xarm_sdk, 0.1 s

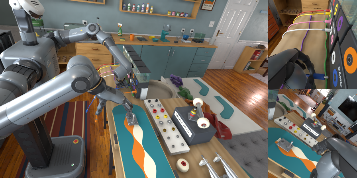R 444 -421 1174, 0 0 -100, 100 0 0, 96, tips 17 -13 122, 29 106 123, 6 107 125, -18 107 121. L 595 64 959, 57 2 -82, 48 -82 31, 0, tips 15 -37 107, 24 -53 109, 6 -45 63, -14 -43 57. Base. Camera 393 -826 1570, 24 79 -56, 97 -21 12
right.set_servo_cartesian([444.4, -420.8, 1174.5, -179.9, 0.3, 90.0])
right.set_gripper_position(850)
right.move_thumb(16.8, -12.7, 121.9)
right.move_index(29.1, 106.0, 123.5)
right.move_middle(5.6, 107.0, 124.6)
right.move_ring(-18.0, 106.8, 121.1)
left.set_servo_cartesian([595.1, 64.0, 958.6, 159.6, -28.7, 40.1])
left.set_gripper_position(0)
left.move_thumb(15.0, -37.2, 107.3)
left.move_index(24.4, -52.6, 109.2)
left.move_middle(5.6, -45.3, 62.8)
left.move_ring(-13.6, -42.9, 56.5)
base.move(0.0, 0.0, 0.0)

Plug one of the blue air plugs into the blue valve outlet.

right.set_servo_cartesian([444.2, -420.7, 1174.5, -179.8, 0.2, 89.9])
left.set_servo_cartesian([604.6, 65.0, 959.6, 158.8, -28.2, 41.3])
left.move_thumb(18.7, -48.4, 102.2)
left.move_index(23.4, -41.8, 102.2)
left.move_middle(5.6, -45.3, 62.7)
left.move_ring(-13.4, -42.2, 56.3)
base.move(0.1, 0.0, 0.0)
